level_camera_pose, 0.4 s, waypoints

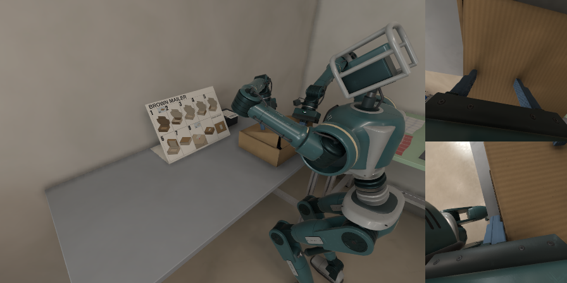R 394 498 872, -33 86 -39, -61 13 78, 0. L 267 475 941, 21 94 -27, 79 0 62, 80. Base. Camera 624, -1 52 86, 100 2 0
R599625468467586461439513578000 L567619485521594473579500562080 B500500500

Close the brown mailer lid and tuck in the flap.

R603615473468586461439513579000 L567620485520595474579500562080
